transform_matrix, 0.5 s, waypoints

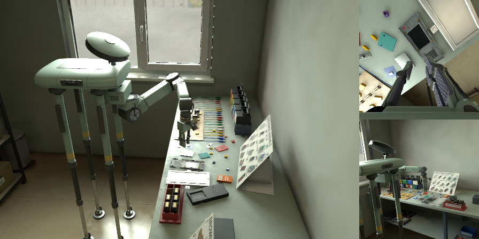R 578 -133 906, 0 0 -100, -68 -73 0, 32. Base. Camera 639 -1602 1809, -6 89 -46, 100 6 0
matrix: 0.729 -0.684 0.003 0.578 -0.684 -0.729 -0.005 -0.133 0.005 0.001 -1.000 0.906; gripper: 0.032
base: 0.000 0.000 0.000

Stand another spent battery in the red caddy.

matrix: 0.979 -0.202 0.002 0.592 -0.202 -0.979 -0.005 0.073 0.002 0.004 -1.000 0.907
